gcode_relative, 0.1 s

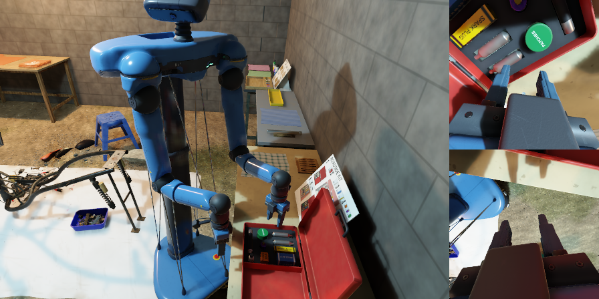R 452 -156 95, 0 0 -100, 90 -44 0, 46. L 499 125 95, 0 0 -100, -100 0 0, 46. Base. Camera 1003 -642 980, -64 58 -51, 66 75 2

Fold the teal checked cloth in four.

T1 G91 G1 X10.7 Y8.5 Z0.4 A0.1 B0.0 C5.7 S46.0
T2 G91 G1 X0.6 Y-0.2 Z-0.3
